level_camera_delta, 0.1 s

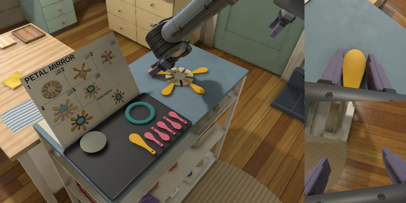R 641 677 1213, -36 93 8, 30 3 95, 94. L 8 788 1012, -63 75 20, 24 -6 97, 41. Base. Camera 813, 0 71 71, 100 0 0

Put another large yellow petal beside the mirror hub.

R500500500 L501503500500500500492 B500500500
